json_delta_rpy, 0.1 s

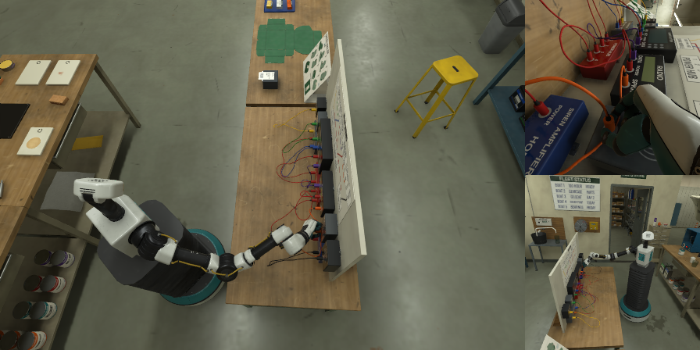R 599 -643 200, 50 -57 -66, 76 65 1, 3, tips 19 34 122, 17 60 122, 6 43 71, -10 40 63, -21 39 56. Base. Camera 160 -759 1562, 31 35 -88, 68 -73 -5

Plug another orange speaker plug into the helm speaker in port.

{"arm": {"position": {"x": 0.1, "y": 0.6, "z": 0.4}, "grip": 0.21, "thumb": {"thumb_x": -0.8, "thumb_y": -2.8, "thumb_z": -0.3}, "index": {"index_x": -0.9, "index_y": 2.1, "index_z": -0.4}, "ring": {"ring_x": 0.0, "ring_y": -0.2, "ring_z": -1.3}}}
